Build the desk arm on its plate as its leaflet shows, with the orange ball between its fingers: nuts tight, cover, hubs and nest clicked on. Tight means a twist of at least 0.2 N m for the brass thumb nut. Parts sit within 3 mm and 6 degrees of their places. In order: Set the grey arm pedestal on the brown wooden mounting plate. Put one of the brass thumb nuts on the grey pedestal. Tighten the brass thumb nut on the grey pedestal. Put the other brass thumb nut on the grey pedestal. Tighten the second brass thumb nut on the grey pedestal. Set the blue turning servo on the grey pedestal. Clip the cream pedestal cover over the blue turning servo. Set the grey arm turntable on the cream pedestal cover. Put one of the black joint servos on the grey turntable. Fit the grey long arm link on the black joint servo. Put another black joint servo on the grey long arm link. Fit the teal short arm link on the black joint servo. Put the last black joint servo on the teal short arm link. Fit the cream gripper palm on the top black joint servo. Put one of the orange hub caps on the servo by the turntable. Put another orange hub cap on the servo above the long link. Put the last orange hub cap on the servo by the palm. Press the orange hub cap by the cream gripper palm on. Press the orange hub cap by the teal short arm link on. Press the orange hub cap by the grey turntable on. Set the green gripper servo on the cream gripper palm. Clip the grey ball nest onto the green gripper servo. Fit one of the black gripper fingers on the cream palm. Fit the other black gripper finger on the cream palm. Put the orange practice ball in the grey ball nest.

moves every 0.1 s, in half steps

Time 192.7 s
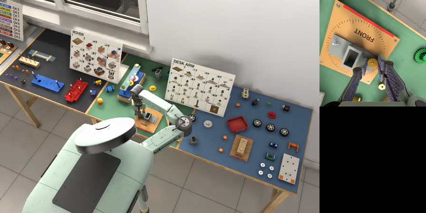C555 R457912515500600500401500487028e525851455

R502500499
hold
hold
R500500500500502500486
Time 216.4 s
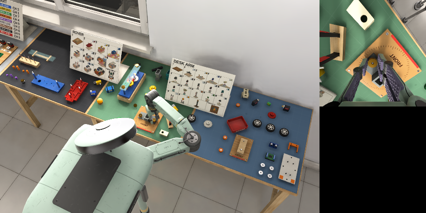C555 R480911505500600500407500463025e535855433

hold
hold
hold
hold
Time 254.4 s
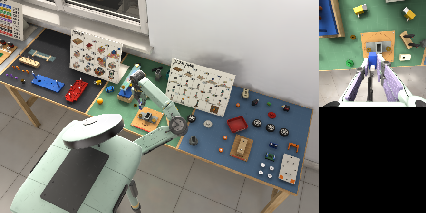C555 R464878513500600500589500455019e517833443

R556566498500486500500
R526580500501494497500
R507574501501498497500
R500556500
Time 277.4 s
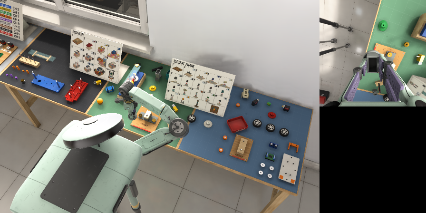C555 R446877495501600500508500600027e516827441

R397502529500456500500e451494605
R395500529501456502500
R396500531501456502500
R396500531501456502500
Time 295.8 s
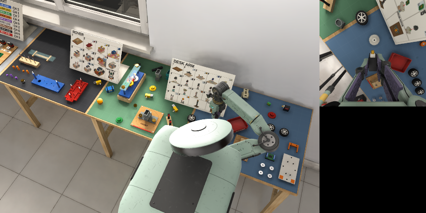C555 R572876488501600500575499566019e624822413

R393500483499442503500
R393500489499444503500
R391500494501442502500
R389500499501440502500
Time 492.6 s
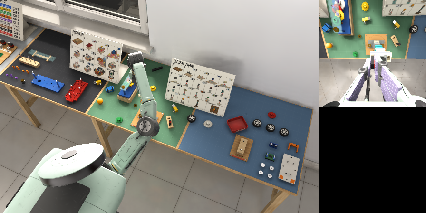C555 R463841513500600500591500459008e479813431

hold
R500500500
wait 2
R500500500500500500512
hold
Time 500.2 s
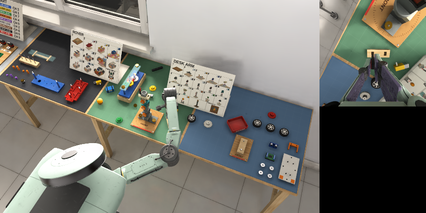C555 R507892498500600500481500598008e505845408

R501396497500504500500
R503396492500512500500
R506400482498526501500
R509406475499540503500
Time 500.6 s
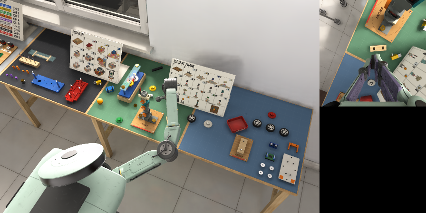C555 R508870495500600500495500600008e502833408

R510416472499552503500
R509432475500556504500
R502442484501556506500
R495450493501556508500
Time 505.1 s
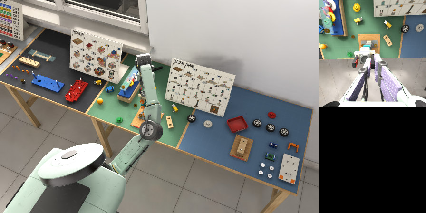C555 R474838508501600500590499457008e483811425

hold
hold
hold
hold
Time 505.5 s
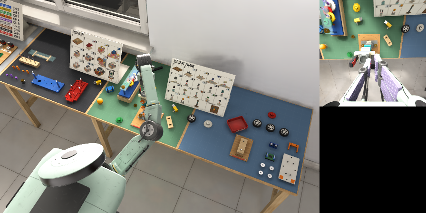C555 R475839508501600500590499457008e483811425

R500508500501500502500
R500516500
R500512500
hold
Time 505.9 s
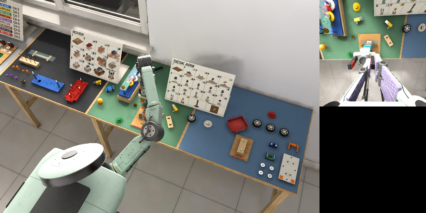C555 R475841508500600500590500457008e484813424

hold
R500500500500498500512
hold
hold
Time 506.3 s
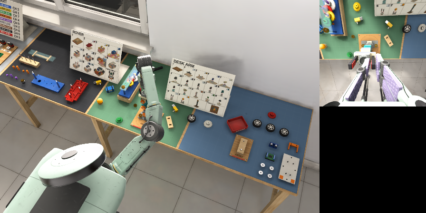C555 R475841508500600500591500458019e484813424

hold
hold
hold
hold
hold
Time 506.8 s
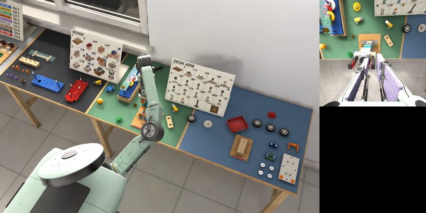C555 R475841508500600500591500458020e484813424

R500474500
R499448498502500499505
R494448485511498495500
R493466473520496491512
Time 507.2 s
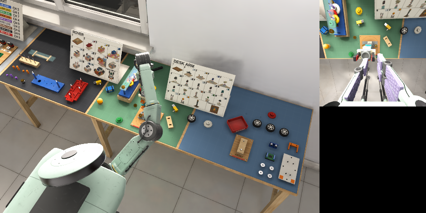C555 R474832506502600506591500459027e483809423

R487480460528494488500e544494420
R477490456529492487506e550514424
R449504457524490490500e540516440
R423516461514488496505
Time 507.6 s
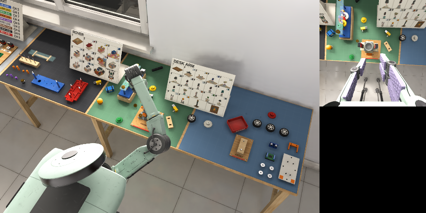C555 R465831496510596525594500465038e492809407

R407528470504486500500
R402534479496486502500e504526531
R398538485491486504500e496530552
R399538488489488505504e484514550
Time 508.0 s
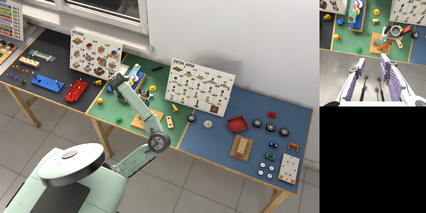C555 R444839492506597524597500475041e493813410

R401536488488488503500e477502549
R399536487488488503503
R399538487488488503500
R401538488488488503500
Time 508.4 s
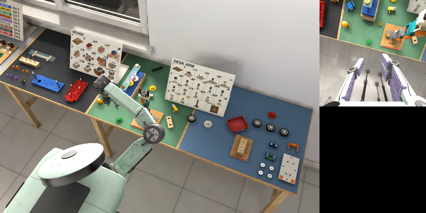C555 R422847489503599516599499484047e486813421

R399538488488488503500
R398538491488486503504
R402538498488486503500e451528573
R406540509490486502500e443548585
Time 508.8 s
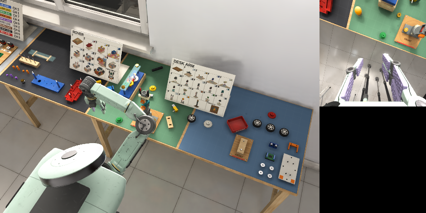C555 R400855488501600507600499494051e476815435

R412546529490482502500
R421546549490480502500
R443542570494480501500
R465540587498480501503
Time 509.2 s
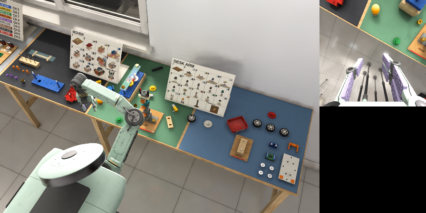C555 R385865500500600500600500509051e461822451

R485534598498480501500
R498528603500482500500
R506526606503482501500
R509526607503482501500
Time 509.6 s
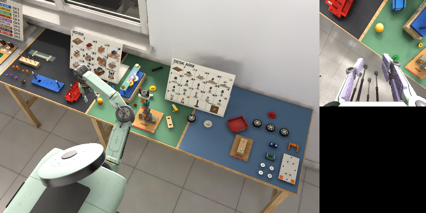C555 R384872522500600498597501523051e447829459

R510526606504484500500
R510532605504484500500
R510550589504486500500
R509570572504490500500
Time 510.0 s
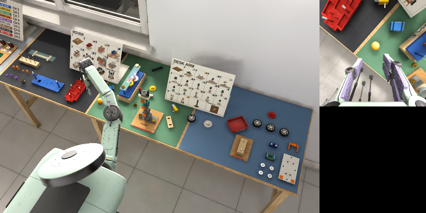C555 R385881542500600499594501534054e429835465

R508582544504494498500
R507586521
R506572508
R503554503503500501500
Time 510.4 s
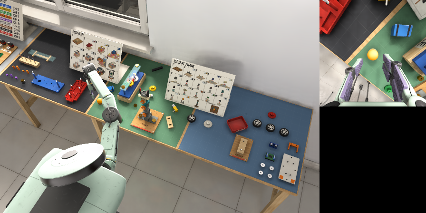C555 R386898547500600499594500535054e426844467

R503532501
hold
hold
R500498500
hold
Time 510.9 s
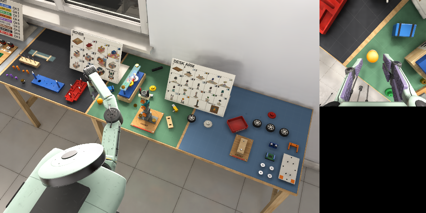C555 R386900547500600500594500535054e428846467

hold
hold
R500526500
R498550501
R498558501
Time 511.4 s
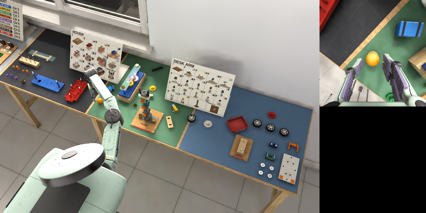C555 R386907547500600500594500535054e428848467

R500546500
R500528500
hold
hold
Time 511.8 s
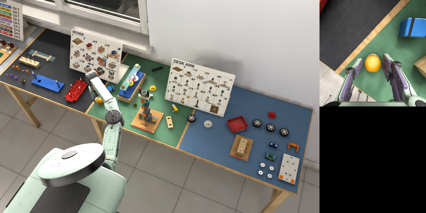C555 R386912547500600500594500535054e429852467

R500498500500500500481
hold
R500500500
hold
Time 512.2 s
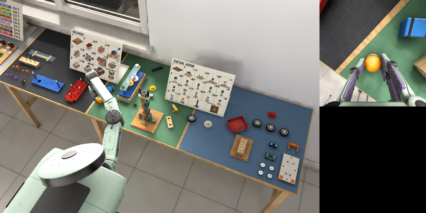C555 R386912547500600500594500535039e429851467

hold
hold
hold
hold
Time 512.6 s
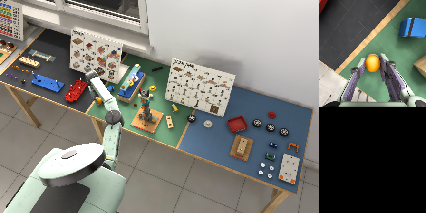C555 R386912547500600500594500535035e429851467

R500474500
R500446500
R500422500
R500410500
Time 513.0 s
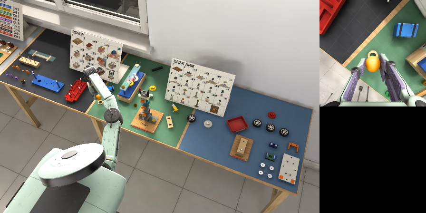C555 R386899547500600500594500535035e428846467

R500402496500498500500
R499402487500494500500
R499404472500484500500
R499412457500476500500
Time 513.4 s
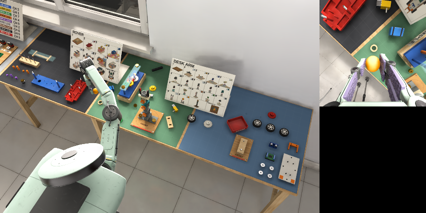C555 R386878542500600501590500543035e428836465

R500428444500470500500
R499440435500466500500
R500446433498466501500
R500446428498466501500
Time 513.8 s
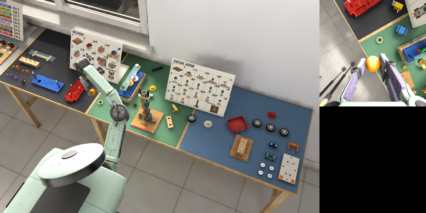C555 R385865528500600501577500564035e440828461

R499448420501466502500
R497450416502468506500
R497454410503472507500e562488472
R498460408504476509500e565496470
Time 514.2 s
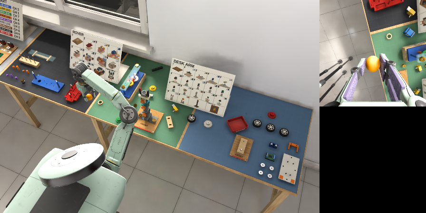C555 R385854510495600505561499579035e453823455

R507462408505480511500
R517458408505482513500
R524458414505482513500
R527458415503482512500
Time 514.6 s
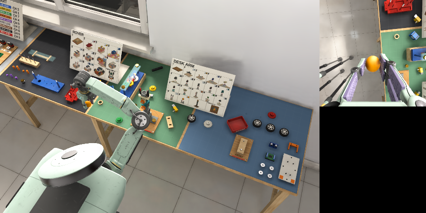C555 R389845490486599509549499587035e468822446

R529458416503484512500
R534456416503484512500
R535456420503484512500
R534458422502484510500
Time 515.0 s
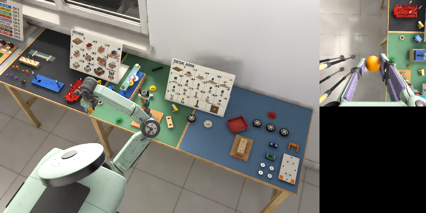C555 R396835472476597511538499592035e480823437

R527466436501486508500e534500462
R520474455499490507500e527488460
R510486476e515488474
hold
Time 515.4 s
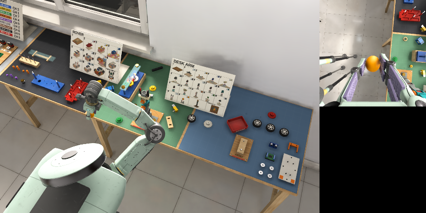C555 R399831464472596510533500594035e486822429

R500500500
hold
hold
hold
B503499500
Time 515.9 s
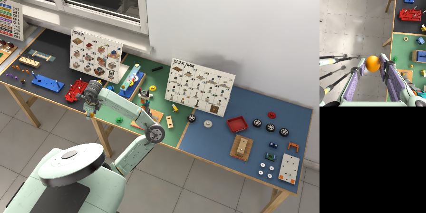C555 R399831464472596509533500594035e486822429

B511498500
B523496500
B534495500
B544493500
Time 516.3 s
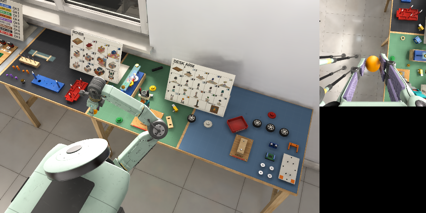C555 R404831471472596509533500594035e491822436

B552492500
B559491500
B562490499
B563489499
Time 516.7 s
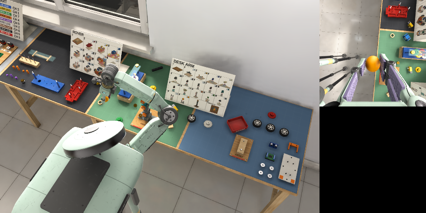C555 R418831493472596509533500594035e505822458

B562490500
B560491500
B555491500
B547492500
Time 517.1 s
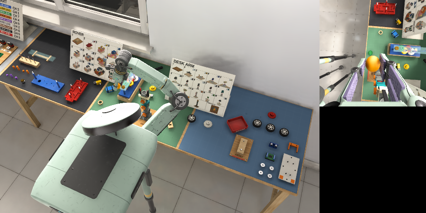C555 R433831515472596509533501594035e520822480

B538494500
B527496500
B516497500
hold
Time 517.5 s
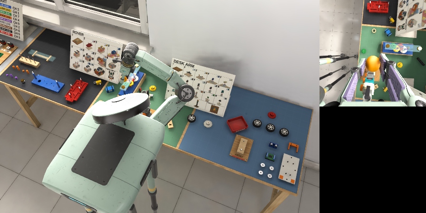C555 R440831526472596509533501594035e527822491

R499498498502500499500
hold
hold
hold
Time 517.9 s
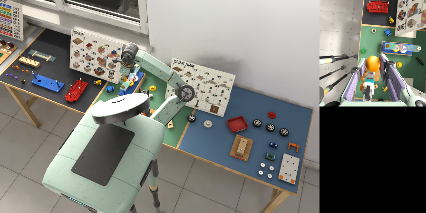C555 R440831526472596510533500594035e527822490

hold
R512494477498500496500
R524486455497502493500
R534478436498502494500
